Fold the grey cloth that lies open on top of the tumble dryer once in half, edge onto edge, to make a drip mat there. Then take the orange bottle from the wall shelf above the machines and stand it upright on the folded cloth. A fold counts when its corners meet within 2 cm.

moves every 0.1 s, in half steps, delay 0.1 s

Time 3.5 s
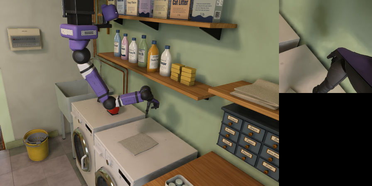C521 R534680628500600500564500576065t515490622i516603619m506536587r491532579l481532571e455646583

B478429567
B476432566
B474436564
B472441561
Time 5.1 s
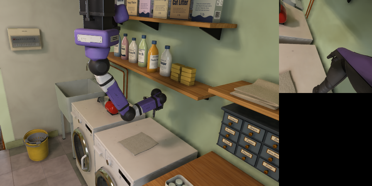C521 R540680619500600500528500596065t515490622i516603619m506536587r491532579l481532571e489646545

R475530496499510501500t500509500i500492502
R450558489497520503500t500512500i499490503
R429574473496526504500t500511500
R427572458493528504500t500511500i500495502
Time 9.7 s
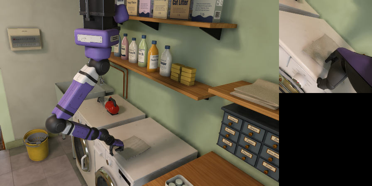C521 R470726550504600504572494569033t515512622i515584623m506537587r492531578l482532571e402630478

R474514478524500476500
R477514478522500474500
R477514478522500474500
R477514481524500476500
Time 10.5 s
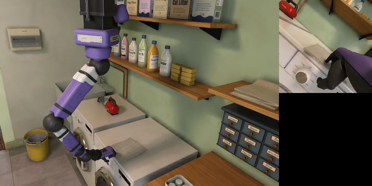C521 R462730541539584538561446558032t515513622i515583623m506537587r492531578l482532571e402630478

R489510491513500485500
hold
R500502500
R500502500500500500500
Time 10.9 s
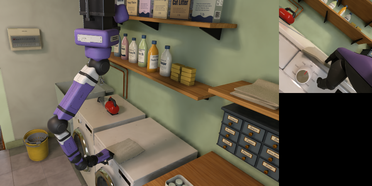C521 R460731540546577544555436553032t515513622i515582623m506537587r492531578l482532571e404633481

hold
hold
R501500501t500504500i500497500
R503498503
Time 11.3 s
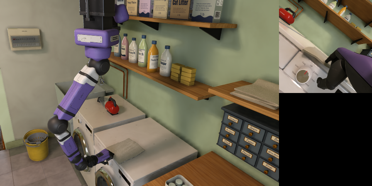C521 R460731540547576545555436553031t515513622i515582623m506537587r492531578l482532571e404633481

R506496503t500504500
R506496503i500496500
R504494504i500496500
R504494504t500501500i500496500
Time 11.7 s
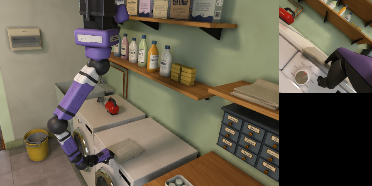C521 R461731541546577544555436553025t515517622i515579623m506537587r492531578l482532571e403633480

R504494504t500496500i500496500
R504496504t500496500i500495500
R503496503i500494500
R503494503i500494500
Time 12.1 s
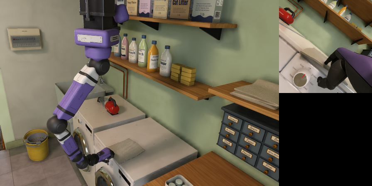C521 R462730541546577544555436553026t515514622i515573623m506537587r492531578l482532571e403632480

R506494503i500494500
R504494504i500493499
R504494504i500493499
R503494503
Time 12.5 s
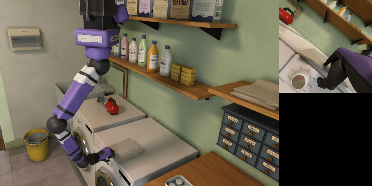C521 R462728542546577544555436553022t515514622i515565622m506537587r492531578l482532571e403632480

R506496503i500499500
R506496503
R504494504
R503494503i500499500
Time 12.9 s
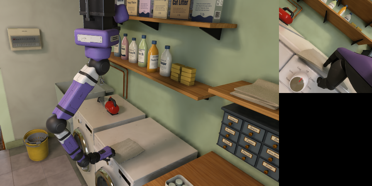C521 R463727543546577544555436553022t515514622i515564622m506537587r492531578l482532571e403631479

R503494503
R503496503i500498500
Ri501496499
Ri501495499
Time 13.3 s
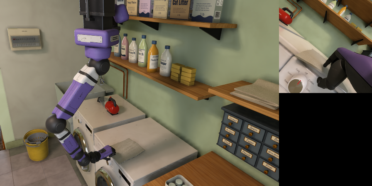C521 R464726543546577544555436553021t515514622i516562622m506537587r492531578l482532571e402631479

hold
Ri499504501
hold
Ri499503501
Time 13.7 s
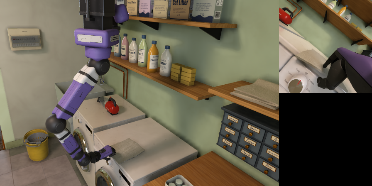C521 R464726543546577544555436553021t515514622i516562622m506537587r492531578l482532571e402631479

Ri501497499
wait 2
Ri499505501
Rt500505500i502498500
Rt502520500i503486496
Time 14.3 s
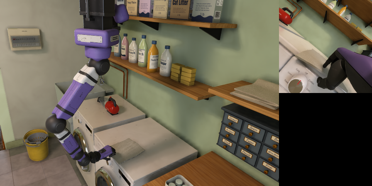C521 R464726543546577544555436553021t515514622i516562622m506537587r492531578l482532571e402631479

Rt504532496i504487496
Rt505533493i503491497
Rt504527491i501495498
Rt503520492i500493496
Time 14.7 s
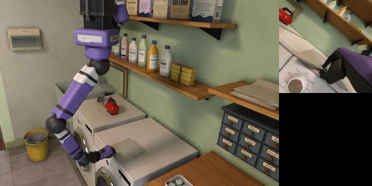C521 R464726543547577544555436553000t518537621i521552619m506537587r492531578l482532571e402631479

Ri499492496
hold
Ri499488494
hold
Ri499487494
Ri499486493
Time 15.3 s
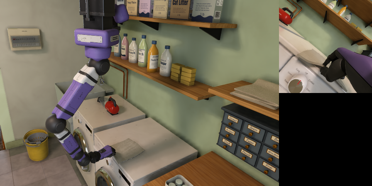C521 R464726543546577544555436553000t519542620i521555620m506537587r492531578l482532571e402631479

hold
R501500501499500501500
R503496503491500511500i498485493
R507492507481500520500
R510488508475500526500t501517492
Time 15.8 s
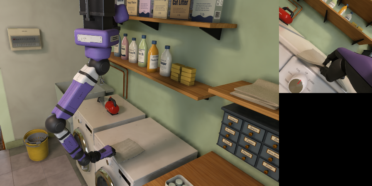C521 R464726544543581541558441556000t521543620i524555619m506537587r492531578l482532571e400628477

R510488508473500527500t500515493
R508488506475500529500
R508488509475500529500
R509490510473500527500
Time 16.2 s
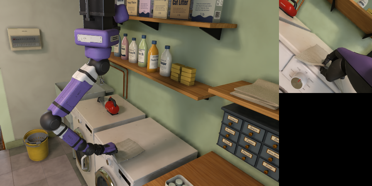C521 R465725544528592527566461564000t521543620i525555619m506537587r492531578l482532571e398624475

R509490510473500527500
R514490512475500529500
R514492512475500529500
R515492513473500527500
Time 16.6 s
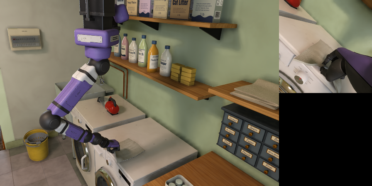C521 R467723546507599507572490569000t521544620i525555620m506537587r492531578l482532571e400626474

R513492515473500527500
R515494513475500529500e545544516
R515496513473500530500e526550547
R516496515473500530500
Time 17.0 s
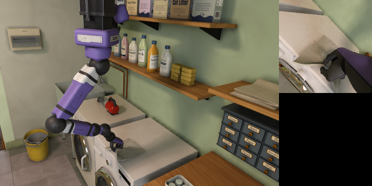C521 R469721548488599489571516568000t520544620i525555620m506537587r492531578l482532571e405634480

R518496516473500530500
R519496515473500527500
R518498516473500527500
R519498518473500530500
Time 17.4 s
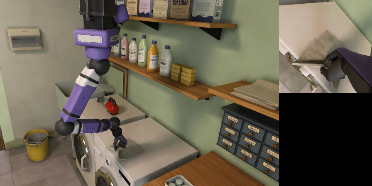C521 R472720551472592473567539564000t520544620i525555620m506537587r492531578l482532571e411642490

R525496521473500530500
R536494527472502528500
R542492535473502527500
R549492539479502522500
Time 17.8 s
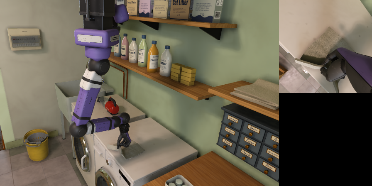C521 R477719555453576455556565552000t520544620i525555620m506537587r492531578l482532571e430654507

R549494539485502516500
R548498538490502512500
R548500540491502511500
R546502539492502510500
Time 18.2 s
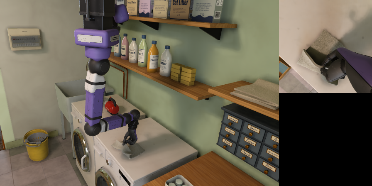C521 R486717563444566449548576544000t520544620i525555620m506537587r492531578l482532571e444658520

R548504538493502507500
R548508538493500507500
R546510536494500508500
R541510536495500507500
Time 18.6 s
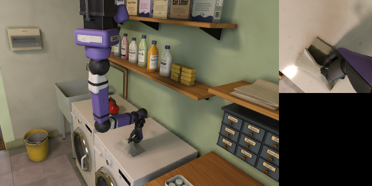C521 R496718571440559446544581539000t520544619i525555620m506537587r492531578l482532571e457657531

R534510531
R522506521
hold
hold
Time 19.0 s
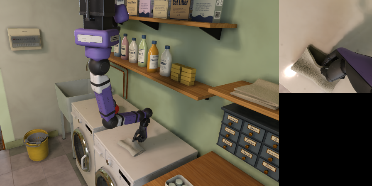C521 R502720576439557445542582538000t520544619i525555620m506537587r492531578l482532571e463656537

hold
hold
R506506497500502500500
R510512496500504500500
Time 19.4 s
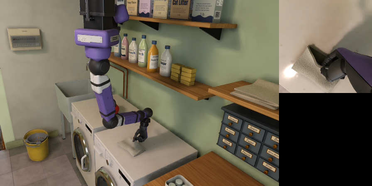C521 R502720576439557445542582538000t520544619i525555620m506537587r492531578l482532571e462656536

R509516498
R503518500
hold
hold
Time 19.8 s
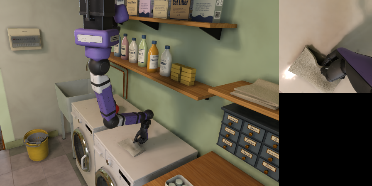C521 R503723576438557446543582537000t520544619i525555620m506537587r492531578l482532571e464656537

hold
hold
Rt496496502i495502501
R499498499t496501500i491513503m500499498r500500498l501500499
R497496497t498506498i493507502m500498496r500499496l501499496
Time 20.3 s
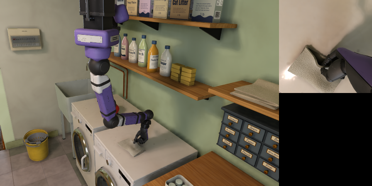C521 R503723576438557446543582538000t517542621i521560621m506537587r492531578l482532570e463656537

R497494497t500508497i496502500l502499496
R497494497t499504499i498500500m500498496r500499496l502499496
R497494497t498501500i498503500m500498496r500499496l502499496
Rt498499501i499505501m501498496r500499496
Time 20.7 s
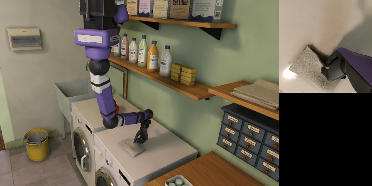C521 R502722575438557446543582538000t517545620i516564622m506536585r492530574l483531565e463656536

R500496500t498499501m501498496r500499496l500500498
R512494510t498499501i500504501m501498496r500500497l500501500
R527488524501500499500t498487501i500497500m500501502r500501503l499501505
R541480536505500493500r500501505
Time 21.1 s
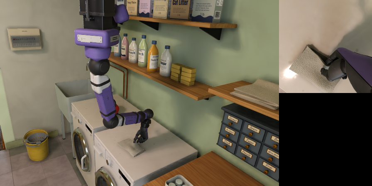C521 R505721577438557446543582538000t516540622i516569623m507536583r492530572l483531564e465656538

R543470539510500488500l500501504
R537458531517500480500m500500502r499501503l500501502
R529448523521500475500t500498500l500501502
R514444512522500474500l500501502
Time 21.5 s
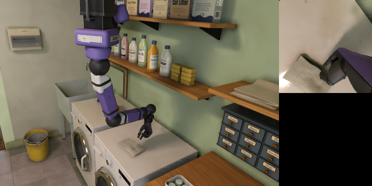C521 R512714584445568452551574544005t515531622i516565623m506537586r492531577l482532568e467655540

R508440506522500474500l500501502
R499438499522500474500
R493440493519500477500
R492460494513500485500l500500501
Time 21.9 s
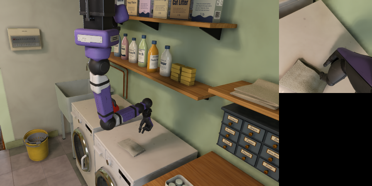C521 R513701585460585465564553556005t515530622i516565623m506536587r491531578l482533569e457657531

hold
hold
hold
hold
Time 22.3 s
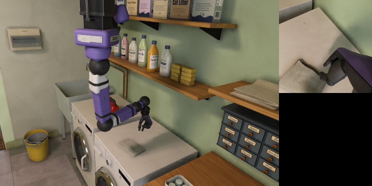C521 R513699585462587467565550557005t515530622i516565623m506536587r491531578l482532570e455658530

hold
B501501498
B503505494
B507509487
B512514480
B516519473
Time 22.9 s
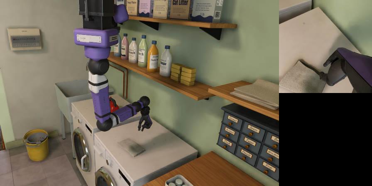C521 R513700585461587468567550555005t515530622i516565623m506536587r491531578l482532570e453658533

B519525466
B522530459
B524535453
B527540448
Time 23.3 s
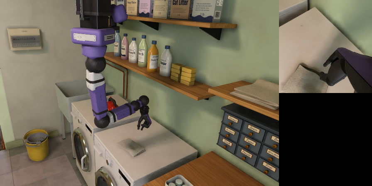C521 R511699590458587473572550548005t515530622i516565623m506536587r491531578l482532570e445658544

B528546443
B529552439
R497500500 B529558435
B528563431
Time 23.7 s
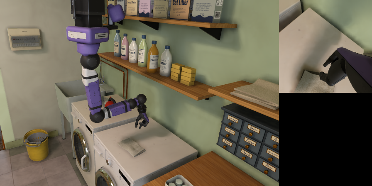C521 R506700596454587480579550536005t515530622i516565623m506536587r491531578l482532570e433658563

B526567428
B524571426
B521574425
B517576425
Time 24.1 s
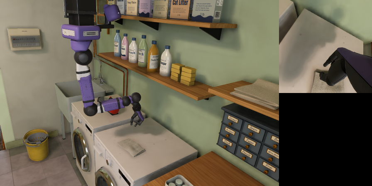C521 R495699604451587490585550519005t515530622i516565623m506536587r491531578l482532570e416658586

B513576425
B509575425
B505574426
B500572429
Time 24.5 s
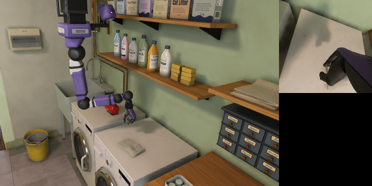C521 R481699611450587500587550501005t515530622i516565623m506536587r491531578l482532570e399658610

B497568432
B494564435
B492558439
B490553444
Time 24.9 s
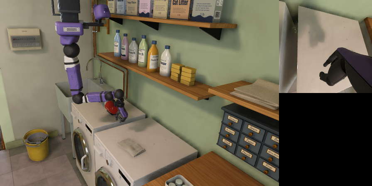C521 R464699617451587510585550484005t515530622i516565623m506536587r491531578l482532570e384658631

B489547449
B488541454
B489534460
B490528467
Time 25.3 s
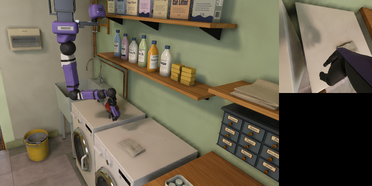C521 R450699621453587517582550472005t515530622i516565623m506536587r491531578l482532570e373658644

B492522474
B494516481
B496509488
B498504495
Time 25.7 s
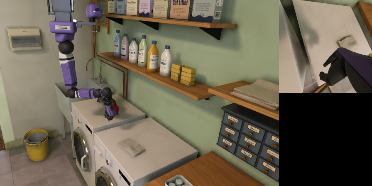C521 R444699623454587520580550466005t515530622i516565623m506536587r491531578l482532570e369658650

hold
hold
hold
Ri500501500
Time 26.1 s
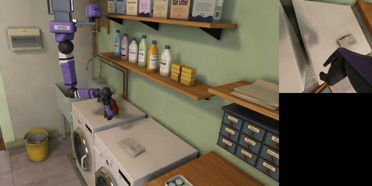C521 R443699623454587520580550466005t515530622i516565623m506536587r491531578l482532570e369658651

Rt500492503i499511501m499503505r500501501
Rt499471504i500535497m498520518r499506511l499503508
Rt500448494i503555484m497558528r495541535l494520527
Rt499445483i506553476m498578516r495581530l487556530
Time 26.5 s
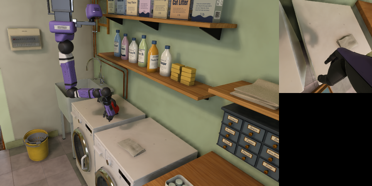C521 R443699623454587520580550466039t514513626i515587623m505547599r490535585l481534575e369658651

Rt500460480m500573498r495591507l488580506
Rt500481486m501541489r501564488l490568485
Rt501493493m501520491r502528486l498540475
Rr502509494
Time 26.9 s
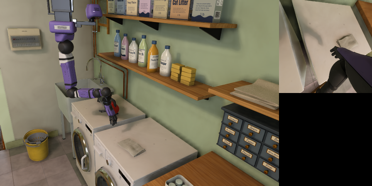C521 R443699623454587520580550466093t515464607i521630600m504628605r487630602l467618584e369658651

R500498500499500499500t500503501i500494505m500499503r501496504l504497503
R499484501492500485500t500509507i500487511m500488510r500488510l504491510
R497470503487500471500t500512509i500487511m500487510r500487511l503491510
R491462505483500464500t500512508i500487509m500487509r500487510l501491508
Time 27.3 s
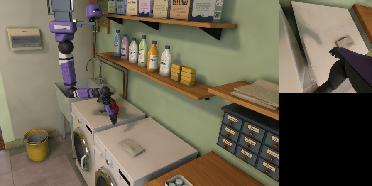C521 R444697623463591516584540464093t515471611i521620609m504621612r487621609l471614589e364658653

R493458504485500462500t500510506i500487509m500488508r500487508l501490508
R491452502485500462500t500510505i500488508m500489507r500488507l500490507
R494448503483500464500i500494504m500491506r500494504l500495504
R494446503482500462500t500505502i500495502m500496503r500496502l500497502
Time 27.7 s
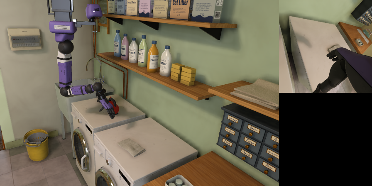C521 R443687623488599505591513461093t515484619i521606618m504608621r488608618l471603597e349657659

R494446503482500462500t500503501m500498502
R493448504485500462500t500503502m500499500
R497446503486502464500t500508501i500494502m500495501
R511442501499506466500t500501500i501500500m499500500
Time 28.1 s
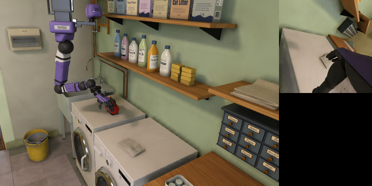C521 R443676623515599494591484461093t515488621i521603619m504605623r488606619l472602598e336654665

R528436498513510469500t500508502i500498501m500498501
R540430496520514471500t500499501i500503499m500502500
R540430499523514471500
R540430502525514471500
